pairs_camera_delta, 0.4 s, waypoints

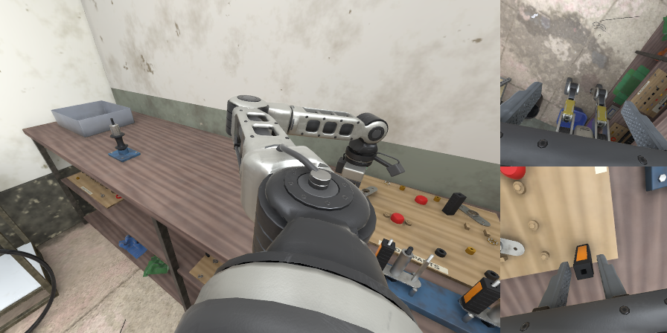R 278 88 582, 0 85 52, -56 43 -70, 37. L -426 127 -20, 0 85 52, 27 -50 82, 110. Base. Head -74 32. Camera 455, 0 -85 -52

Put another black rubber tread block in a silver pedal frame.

R: position x=+0 y=+4 z=+3 rotation rx=+0.0 ry=-0.2 rz=-0.2 | base forward=+0 left=+0 turn_left=+0.0 | head pan=+0.1 tilt=+0.0
